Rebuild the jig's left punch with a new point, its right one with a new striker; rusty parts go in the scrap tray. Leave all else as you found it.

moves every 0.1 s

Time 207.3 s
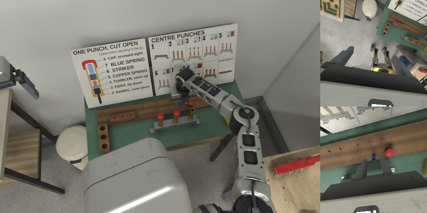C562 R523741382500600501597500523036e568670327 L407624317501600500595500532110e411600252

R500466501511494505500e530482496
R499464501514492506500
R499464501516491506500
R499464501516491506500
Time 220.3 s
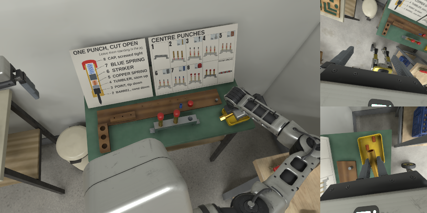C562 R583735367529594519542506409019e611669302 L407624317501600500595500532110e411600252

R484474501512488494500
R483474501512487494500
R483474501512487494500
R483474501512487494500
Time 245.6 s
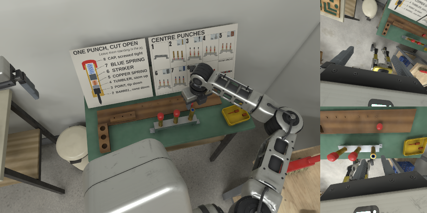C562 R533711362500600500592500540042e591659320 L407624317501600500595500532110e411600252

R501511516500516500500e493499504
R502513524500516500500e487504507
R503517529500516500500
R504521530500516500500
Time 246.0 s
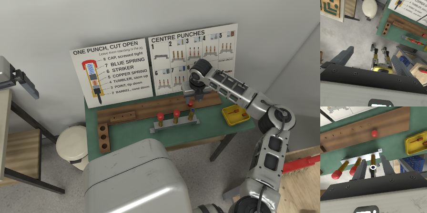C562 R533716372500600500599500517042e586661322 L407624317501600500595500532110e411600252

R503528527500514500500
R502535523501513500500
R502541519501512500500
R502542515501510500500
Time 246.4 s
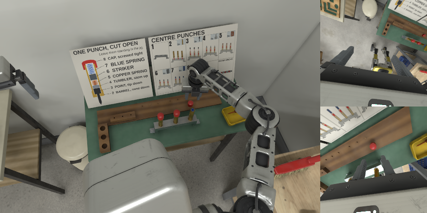C562 R534731382500600499600500496042e577667325 L407624317501600500595500532110e411600252

R502534511501508500500
R501524508500505500500
R500512504500503500500
hold
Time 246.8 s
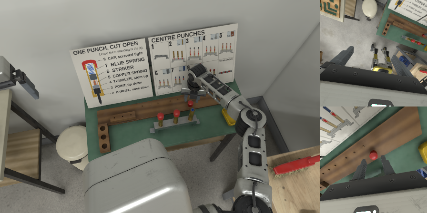C562 R535742385500600499599500488042e572672326 L407624317501600500595500532110e411600252

R500500500501500500500
hold
R500501500
R500504500
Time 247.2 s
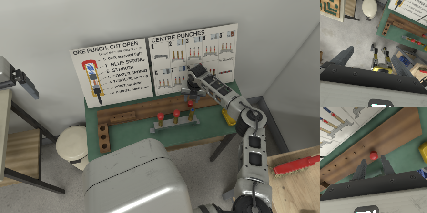C562 R535742385500600500599500487042e572672326 L407624317501600500595500532110e411600252

R500508500
R500513500
R500517500
R501517500
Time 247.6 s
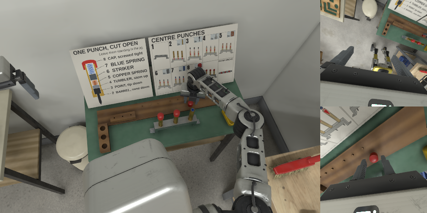C562 R535746385500600500599500488042e570675325 L407624317501600500595500532110e411600252

R501514500
R500509500
R499505500
R500503500
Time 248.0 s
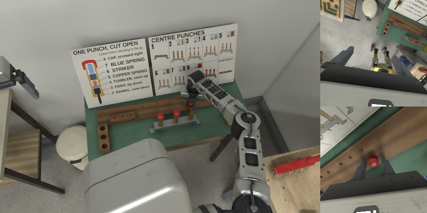C562 R535751385500600500599500488042e569677325 L407624317501600500595500532110e411600252

hold
hold
R500500500500500500460
R500500500500500500460
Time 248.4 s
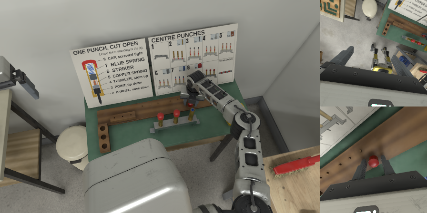C562 R535752385500600500599500488042e569677325 L407624317501600500595500532110e411600252

R500500500500500500466
hold
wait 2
R500495500
R500489500e505491501
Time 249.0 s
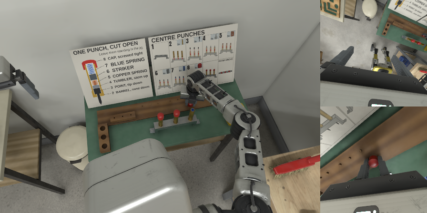C562 R535751385500600500599500488026e569677325 L407624317501600500595500532110e411600252

R501478500501499500500
R500469499501497500500
R500459499502495500500
R499453498503494500500
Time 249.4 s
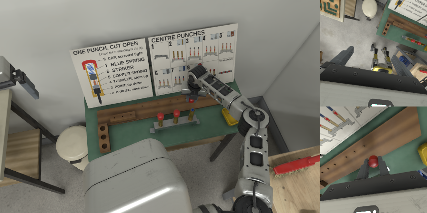C562 R535739385500600502600500492026e575670325 L407624317501600500595499532110e411600252

R500450498503493500500
R500451497503493499500
R499455495504492499500e513479497
R499461491504491499500e515480495
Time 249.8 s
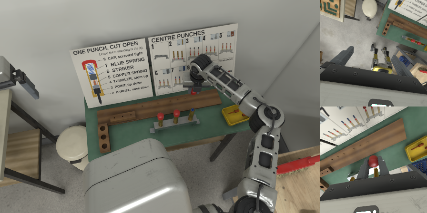C562 R535718384500600508600499503026e581661324 L407624317501600500595500532110e411600252

R499472484505489500500
R498483477506487500500
R497492471507486499500
R497498468507485499500
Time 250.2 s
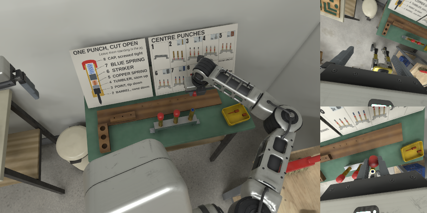C562 R534709374499598518598497521026e591658320 L407624317501600500595500532110e411600252

R497503470507485499500
R497506473507485499500
R498509477506486499500
R498511482505488500500
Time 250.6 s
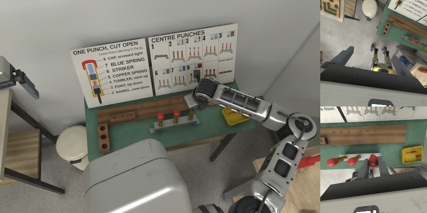C562 R533711364496596527592493539026e600659314 L407624317501600500595499532110e411600252

R499512490503493500500
R500512496501497500500
R500508500
hold
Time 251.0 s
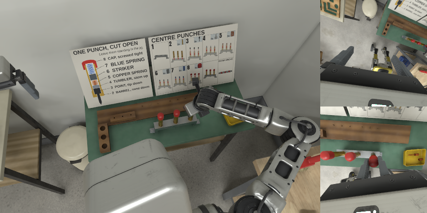C562 R533716360493595530588491547026e602660312 L407624317501600500595500532110e411600252

hold
hold
R499503500
R499506500
R499505501
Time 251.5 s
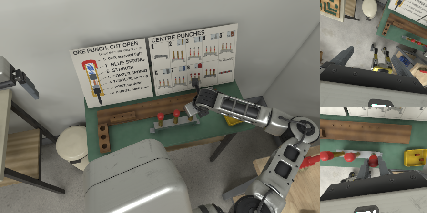C562 R533717360493595530588492547026e601661312 L407624317501600500595500532110e411600252

R499501503
R500500504
R500500504
R499500502496500499500
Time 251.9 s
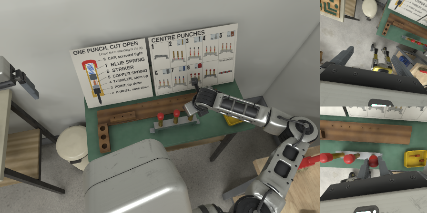C562 R532718361493595530588492547026e601661313 L407624317501600500595500532110e411600252

R499500501491500498500
R500501501488500497500
R500502501486501497500
R500502501486500497500
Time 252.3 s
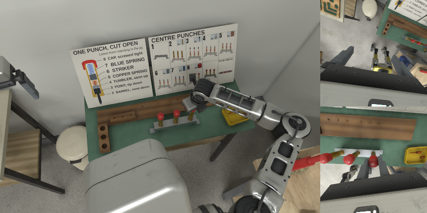C562 R532718362497599514588496548026e596661317 L407624317501600500595500532110e411600252

R500501500486500497500
R500502499491500498500
R500502498
R501502498
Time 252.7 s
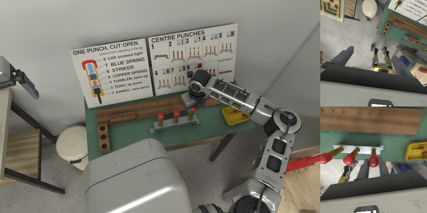C562 R532719361500600500588500548026e591661320 L407624317501600500595500532110e411600252

hold
hold
hold
R500503500
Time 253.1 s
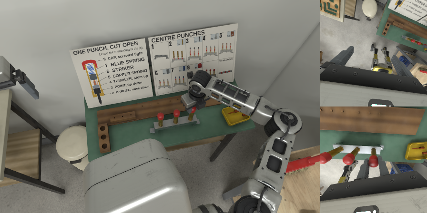C562 R532719361500600500588500548026e591661319 L407624317501600500595500532110e411600252

R500505499
hold
hold
R500501500500523500500e500498500
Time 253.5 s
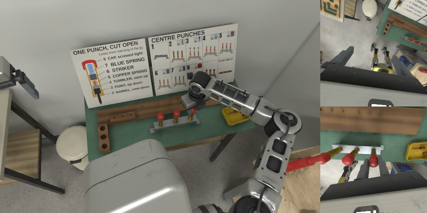C562 R532720361500600501589500545026e591662319 L407624317501600500595500532110e411600252

R500501500499545500500
R500501500500554500500
R500501500500555500500
R500501500500556500500e500499500
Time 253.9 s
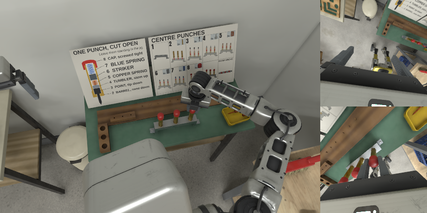C562 R532720361500600500597500477026e591662319 L407624317501600500595500532110e411600252

R500501500500556500500
R500501500500555500500
R500501500500555500500
R500501500500555500500
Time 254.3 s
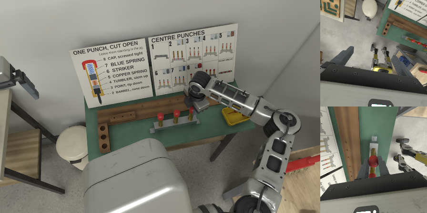C562 R532720361500600500549500413026e591662319 L407624317501600500595500532110e411600252

R500501500500555500500e500500500
R500501500500555500500
R500501500500555500500
R500501500500555500500e500501500
